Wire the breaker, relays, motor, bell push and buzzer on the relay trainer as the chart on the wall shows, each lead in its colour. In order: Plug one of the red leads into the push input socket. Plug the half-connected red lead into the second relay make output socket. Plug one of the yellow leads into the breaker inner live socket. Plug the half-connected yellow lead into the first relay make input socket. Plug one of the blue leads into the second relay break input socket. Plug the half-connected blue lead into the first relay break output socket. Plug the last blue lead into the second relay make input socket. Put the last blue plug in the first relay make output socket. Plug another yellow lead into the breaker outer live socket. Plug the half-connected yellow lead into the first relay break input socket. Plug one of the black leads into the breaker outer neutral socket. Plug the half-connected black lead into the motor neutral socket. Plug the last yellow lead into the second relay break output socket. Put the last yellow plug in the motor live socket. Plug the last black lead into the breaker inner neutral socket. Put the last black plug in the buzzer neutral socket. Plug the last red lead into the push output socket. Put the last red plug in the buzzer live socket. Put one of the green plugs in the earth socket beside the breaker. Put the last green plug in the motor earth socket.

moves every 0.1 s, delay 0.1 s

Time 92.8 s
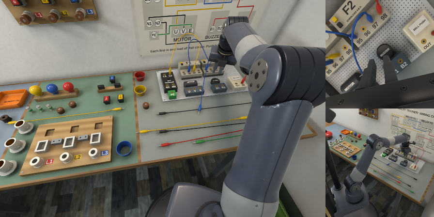C552 R563615395507598521595500469017e550542300 E520552

R489503476480512509500
R489502475481512510500
R489502475481512511500
R489502475482513512500
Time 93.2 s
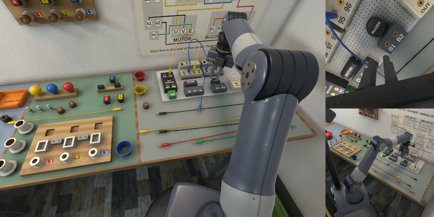C552 R558617385495599491587500451017e552548307 E520552

R489503476482513513500
R488502476483512513500
R488502476484513514500
R488504475485513515500
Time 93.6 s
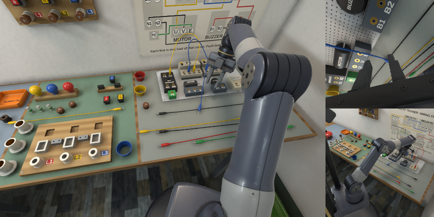C552 R553618374473591468576500435034e555552311 E520552

R489506476486513515500
R490508479488511514500
R493509483491509511500
R495509487494506508500
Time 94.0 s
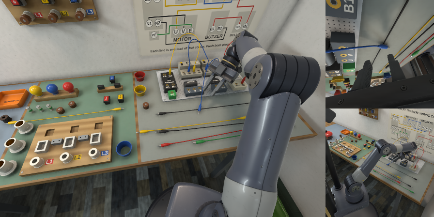C552 R548620366450576458564500423034e560552310 E520552

R498506493497503504500
R499503497499502502500
hold
hold
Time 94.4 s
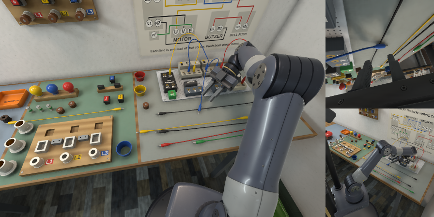C552 R546624361439567457557500418034e562553310 E520552

hold
R500496499501498498500
R499493498502496497500
R498491498504493495500
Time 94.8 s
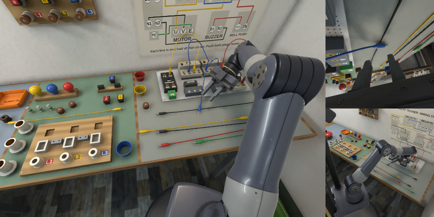C552 R546623361441568457559500419034e561552310 E520552

R498490499505489494500
R497490499507485493500
R496492499508483493500
R495495499507481494500
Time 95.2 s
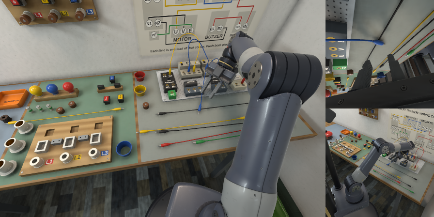C552 R545619361456577454573500431034e557550309 E520552

R496499499506480495500
R496500499506480496500
R496501499505481497500
R497502499504485498500
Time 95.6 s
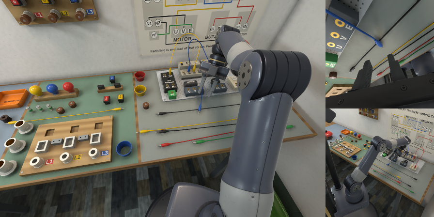C552 R543618361476584451590500456034e551549308 E520552

R498503499503489499500
R499502499502493500500
R500502499501497500500
hold
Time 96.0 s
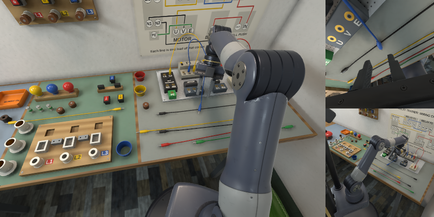C552 R542620361484586451595500469034e548548308 E520552

hold
hold
R500503497499500500482
R500508495
R500513493
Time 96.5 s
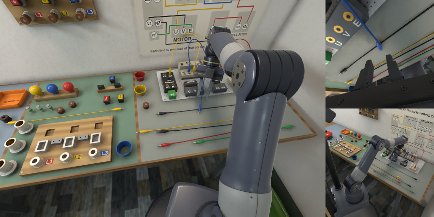C552 R542621361485586451595500470028e548548308 E520552

R499517490499500500500
R499519489
R499519490
R499516493500499501500
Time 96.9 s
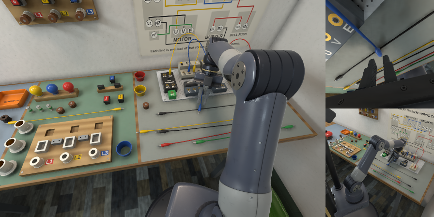C552 R542629357485585449595500470016e547548308 E520552

R499513496
R500509497500500500500
R500505498
hold
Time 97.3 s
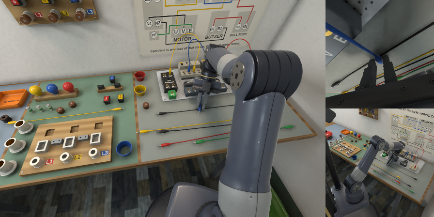C552 R541634355484585449596500471016e547549308 E520552

R500500499
R501500499500500500484
hold
hold
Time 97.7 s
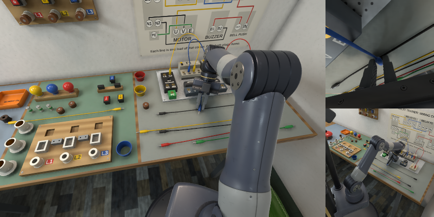C552 R541635355485585449596500471012e547549309 E520552

hold
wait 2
R500495499
R500490500
R501483501502500500500
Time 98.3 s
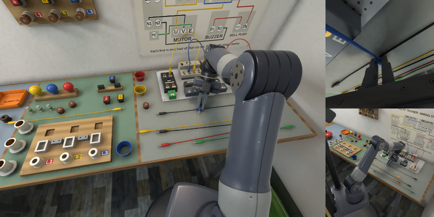C552 R541634355485585449596500471010e547549308 E520552

R501475501505499499500
R501465502509497497500
R501458505513496496500
R502455509518495495500
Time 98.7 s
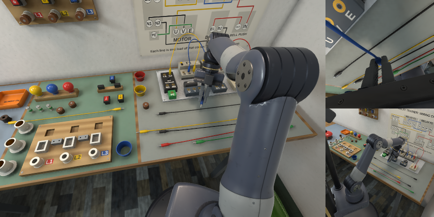C552 R541622357488590458596500473010e547544302 E520552

R503455514521494495500
R503460522522494495500
R503466531523494496500
R504475539524493496500
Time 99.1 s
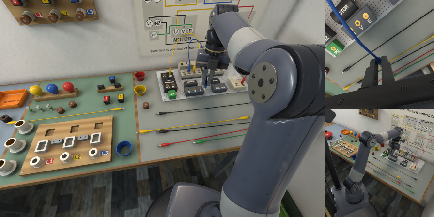C552 R542605363497598483598500481010e545536290 E520552

R505485544524493496500
R505496547524494497500
R506505550525494498500
R506514549525494499500
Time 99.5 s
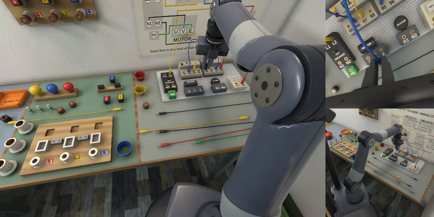C552 R544599385502597523600500492010e544534287 E520552

R506519547524494499500
R505523544523494500500
R504526540521494500500
R504526531518495500500
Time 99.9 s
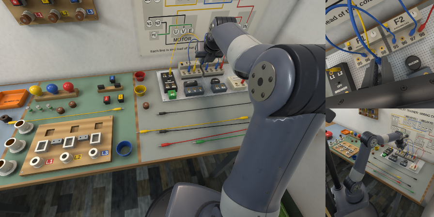C552 R546607405499584555600500501010e545536291 E520552

R504524522513497501500
R503519512508499501500
R501516505
R500510501
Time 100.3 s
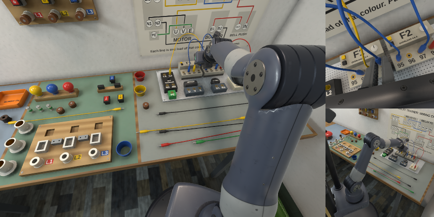C552 R547616414496573568600500506010e547540296 E520552

R500506500
hold
hold
hold
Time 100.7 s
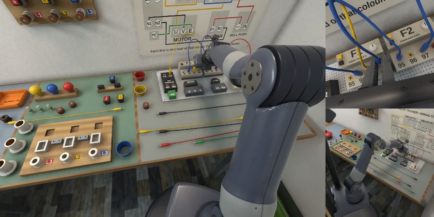C552 R547619415496573568600500505010e547541298 E520552

R500502498501500500500
R500504497
R501504497501500500500
R501503498
R500503499
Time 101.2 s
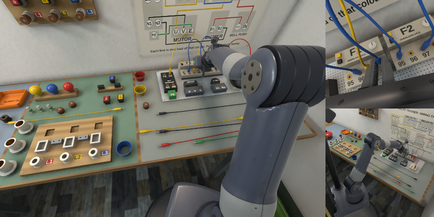C552 R547621414496573569600500505010e547541298 E520552

R500504499
hold
hold
hold
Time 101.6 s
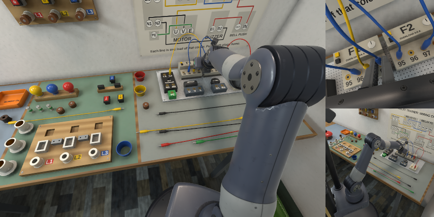C552 R547622414497572569600500505010e547541298 E520552

R500506499
R500511499
R500515499
R500517499
R500517499
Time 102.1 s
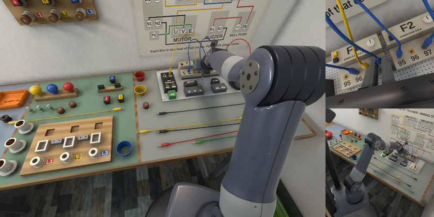C552 R547623414497572570600500505010e547541299 E520552

R500516498
R500514498
R500510498
R500505498
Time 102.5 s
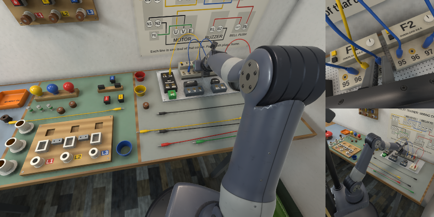C552 R547625415497570571600499505010e547542300 E520552

R500500498
R500499498
hold
hold
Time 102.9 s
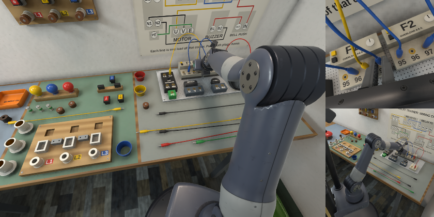C552 R547624414497572569600499505010e547541299 E520552

R501499498500499501510
R501499498500499501507
R500498498499500500500
R500498499
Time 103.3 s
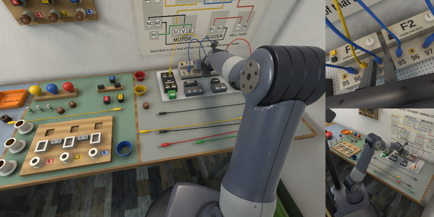C552 R547624414496572569600500506016e547541299 E520552

hold
hold
hold
R500498498
R500494495
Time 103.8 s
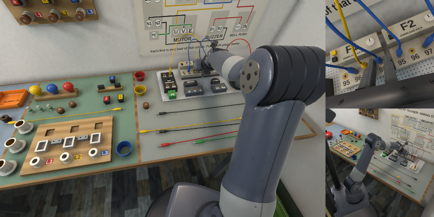C552 R547624414496573569600500506017e547541299 E520552

R501488491
R500483486499501500500
R498481482498503500500
R492483477494505500500
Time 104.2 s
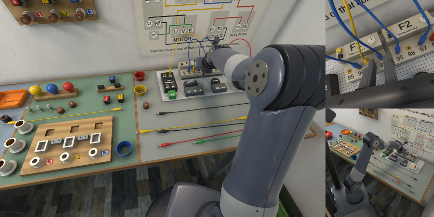C552 R547620411496573568600500505017e547539295 E520552

R487488473490509500500
R483494471486512501500
R480499469483515502500
R478501468482516503500
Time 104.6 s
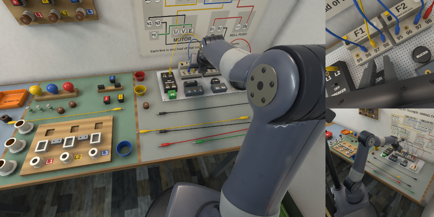C552 R542615400504582558600500493017e543535288 E520552

R476501467482517504500
R476502467482517505500
R476502467482517506500
R476502468482516508500
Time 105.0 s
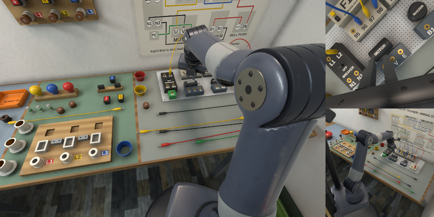C552 R530615384511595528594500465017e538535287 E520552

R475503467482516510500
R475503468483516510517
R476502468484516511500
R476501468485517512500
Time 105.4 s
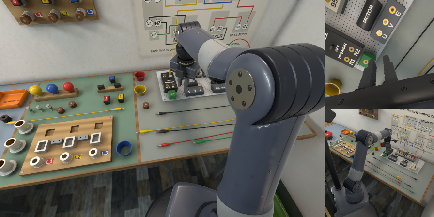C552 R520616370502600502582500443017e536536289 E520552

R475501468486517513500
R475501468487516514500
R477501468488516515500
R477502469488517516500
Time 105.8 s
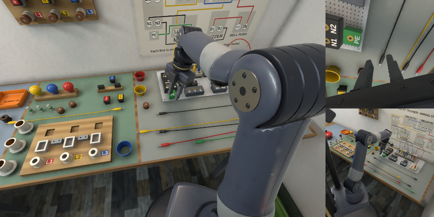C552 R509617356481597483565500424033e537535287 E520552

R477501469489517517500
R477501469491516517500
R477502469492516517500
R478504470493516517500
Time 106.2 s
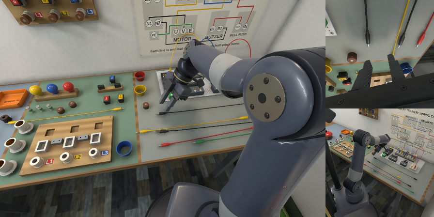C552 R498618342453585478543501410034e539532281 E520552

R479506471494516517500
R482507474495514515500
R485508479497511512500
R490508486498507509500
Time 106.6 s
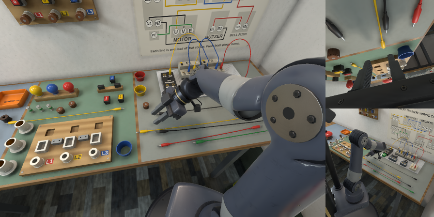C552 R489621331430569484522500402034e541529274 E520552

R495506492499504505500
R498503496
R500501498
R501500500500500500500
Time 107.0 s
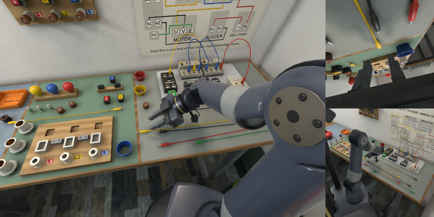C552 R487623327425565488516500401034e541529273 E520552

hold
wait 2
R498502499500500500482
R495505498
R491510497
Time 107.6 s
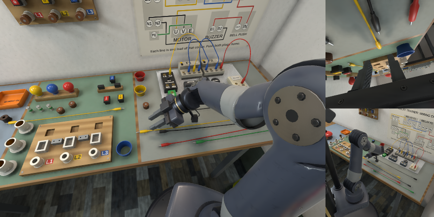C552 R487624328425565488516500401034e541529273 E520552

R488514496
R487516496
R488515497
R491513498
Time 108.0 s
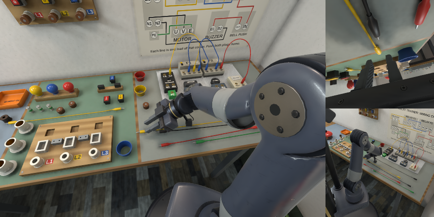C552 R481630326425565488516500401022e538530277 E520552

R495511498
R498508499
R500505499
R500502499
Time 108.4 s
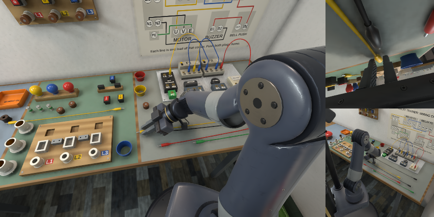C552 R478635326425565488516500401016e536532281 E520552

hold
R500501499500500500484
hold
hold
hold
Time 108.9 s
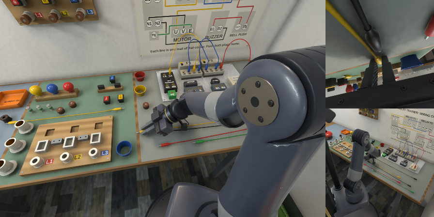C552 R478635326425564488516500401011e536532281 E520552

hold
hold
R501497500
R501493501
R503486502501499499500
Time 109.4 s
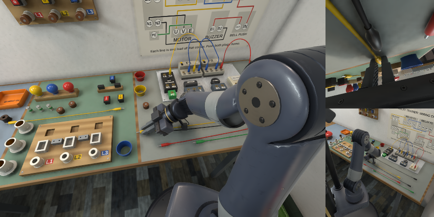C552 R479635326425565488516500401010e536532281 E520552

R504482505501497497500
R505480511501493494500
R506481516502489491500
R508484522504486487500
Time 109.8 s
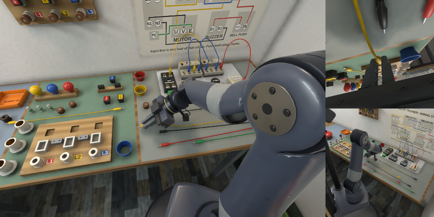C552 R480627330430570483523500403010e537531277 E520552

R508488526505484485500
R508492528506483485500
R508494528507483485500
R508494528509483486500
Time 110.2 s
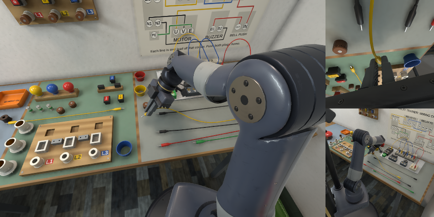C552 R484622341453585475547500412010e534533283 E520552

R508495527510483487500
R508495527510483487500
R508495528511482487500
R509495528513482488500
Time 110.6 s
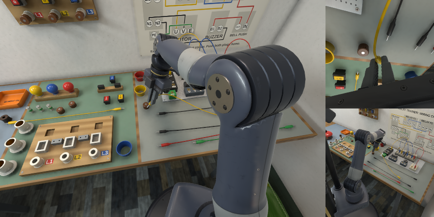C552 R487620354478595479568500427010e529537290 E520552

R509496528513483489500
R509495529514483490500
R509495529514482491500
R509495528515482492500
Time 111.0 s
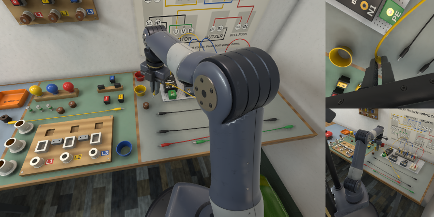C552 R491618367497600495585500448010e525540294 E520552

R509495529516483493500
R509494529516483494500
R509495529517483495500
R509495529517483496500
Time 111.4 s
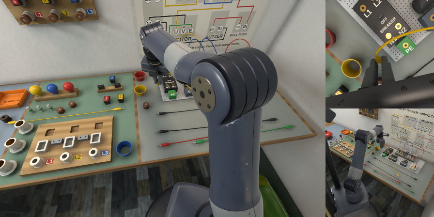C552 R494617378505599516595500469010e525540293 E520552

R509494528517483497500
R509494529517482499500
R509495529517482500500
R509495528517484500500
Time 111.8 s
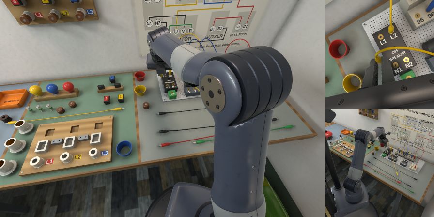C552 R498615393500590544600500500010e527539292 E520552

R507497525515486501500
R506501520512488502500
R505505515508491502500
R503508508505495501500
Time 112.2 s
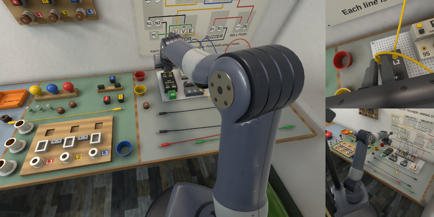C552 R500614403489580559598500518010e531538292 E520552

R501509503
R500507500
R501505500
R501502499
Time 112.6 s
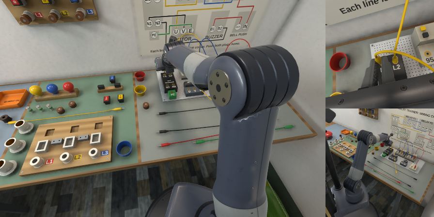C552 R501618406486577562597500523010e531540294 E520552

hold
hold
hold
R501501499
R501502498501500501500
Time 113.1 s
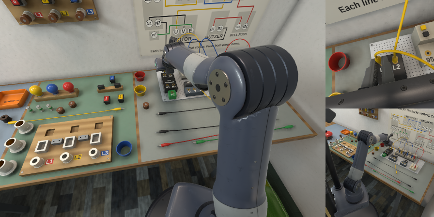C552 R501619405486577562597500523010e531540295 E520552

R501503498
R501503499
R501504499
R501503499
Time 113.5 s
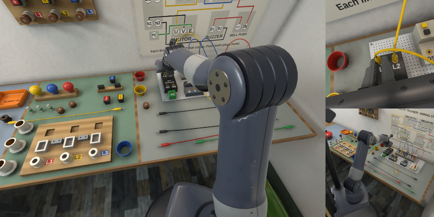C552 R501621405485576563597500523010e531540295 E520552

hold
hold
R500505499
R500510499
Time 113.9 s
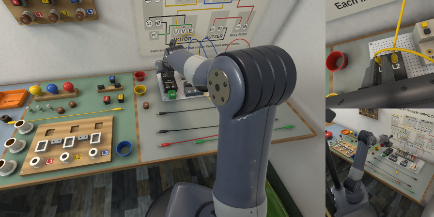C552 R501621405485576563597500523010e531540295 E520552

R500515499
R500517499
R500518499
R500515499
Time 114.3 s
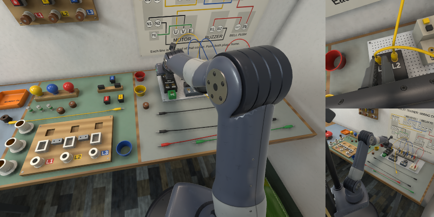C552 R501625406485575565597500523010e531541296 E520552

R501512499
R501508499
R501503499
R500498499
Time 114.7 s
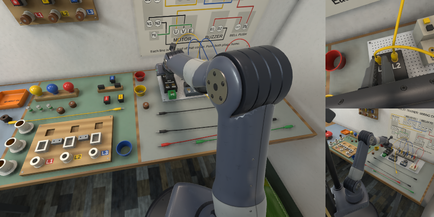C552 R501624406485575564597500523010e531541296 E520552

R500497499
hold
hold
R501497498500500500510
